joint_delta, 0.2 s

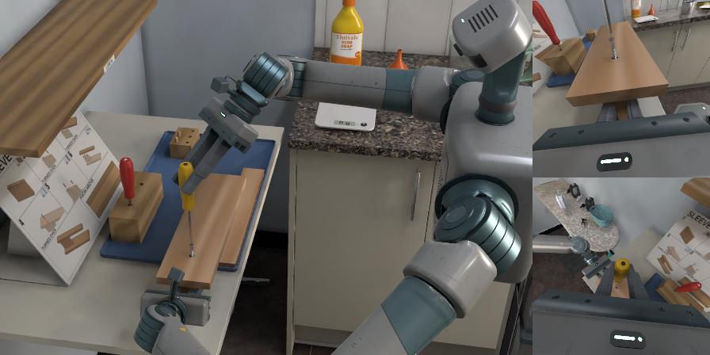R joints 83 15 -61 115 -121 88 48, 614 102 293, 52 49 -70, 68 -73 0, 27. L joints 49 46 -60 93 -58 52 -70, 610 103 30, 4 -91 -41, -100 -4 0, 18. Torso joints 740. Base. Camera 201 1258 1136, 17 -81 -56, -98 -21 0

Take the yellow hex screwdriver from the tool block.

R500500500500500500499473 L501500498499497501502482 B500500500
